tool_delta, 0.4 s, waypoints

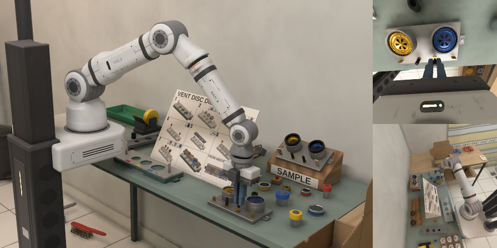R 175 687 1375, -1 100 1, 71 1 -70, 9. Base. Camera 740, 0 30 95, 100 -2 0

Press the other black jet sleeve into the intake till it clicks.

R500500504500500500491 B500500500
